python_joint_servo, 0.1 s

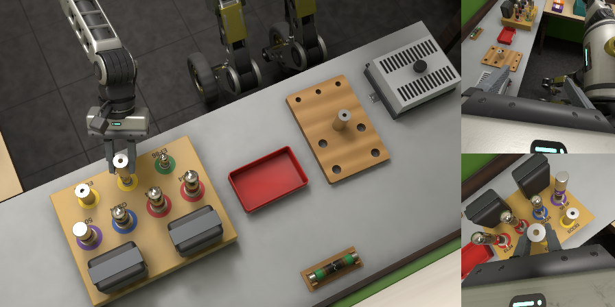R joints 98 90 -90 94 -110 62 33, 482 -572 966, 60 -27 -75, -41 -91 0, 28. L joints 64 61 -4 130 -49 89 -6, 258 157 1147, 13 -80 -59, -99 -10 -8, 110. Torso joints 326. Base. Camera 857 -545 1989, -29 17 -94, 41 91 4
right.servo_j([1.716, 1.565, -1.574, 1.648, -1.928, 1.087, 0.570])
right.gripper.move(0.028)
left.servo_j([1.111, 1.064, -0.075, 2.277, -0.848, 1.555, -0.106])
left.gripper.move(0.110)
torso.move(0.326)
base.move(0.000, 0.000, 0.000)

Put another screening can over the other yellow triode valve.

right.servo_j([1.713, 1.565, -1.574, 1.633, -1.921, 1.083, 0.563])
right.gripper.move(0.000)
